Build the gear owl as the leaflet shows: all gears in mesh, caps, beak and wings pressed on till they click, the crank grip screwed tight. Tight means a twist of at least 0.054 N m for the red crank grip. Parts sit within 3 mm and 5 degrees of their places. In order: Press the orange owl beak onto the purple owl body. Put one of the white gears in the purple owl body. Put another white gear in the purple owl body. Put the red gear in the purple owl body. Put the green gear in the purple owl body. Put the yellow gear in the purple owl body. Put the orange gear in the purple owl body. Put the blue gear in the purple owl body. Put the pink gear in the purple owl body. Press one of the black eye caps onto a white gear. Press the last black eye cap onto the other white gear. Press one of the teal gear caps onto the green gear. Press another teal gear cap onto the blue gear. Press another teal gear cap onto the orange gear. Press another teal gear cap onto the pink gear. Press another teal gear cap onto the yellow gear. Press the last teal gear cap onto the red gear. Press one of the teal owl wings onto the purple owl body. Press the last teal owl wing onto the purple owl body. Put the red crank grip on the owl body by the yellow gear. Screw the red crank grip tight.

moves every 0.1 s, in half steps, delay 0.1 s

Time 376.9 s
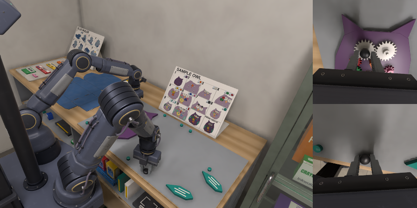C533 R501693410500600500592500462026e481574364 L478683524501600501574500433029e417595482

R492436557 L426480464
R488448589 L410492458
R486470611 L404498455
R485488615 L404498455
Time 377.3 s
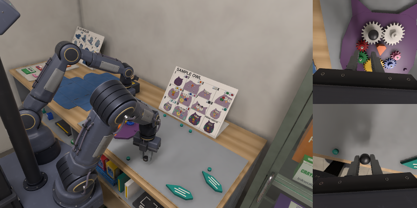C533 R500681421500600500592500462026e478572365 L464679517501600501574500433029e405584478

R485496617 L403498453
R485498617e539530583 L405498451
R485498619 L403498451498500502500
R485500617 L403500453
